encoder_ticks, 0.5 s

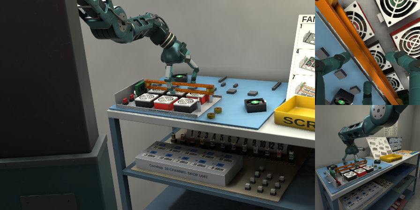R joints 19 40 45 -42 -69 -98, 576 -248 943, 8 -6 -99, -1 100 -6, 77, tips 0 -46 152, 41 24 152, -41 24 153. Torso joints 834. Base. Camera -955 -338 1444, 93 11 -35, 8 -99 -11
2264,2501,2556,1569,1265,933,77,0,-46,152,41,24,152,-41,24,153,834,0,0,2048

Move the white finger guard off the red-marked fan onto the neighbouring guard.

2264,2489,2633,1584,1217,888,77,0,-47,152,41,24,153,-41,24,153,834,0,0,2048
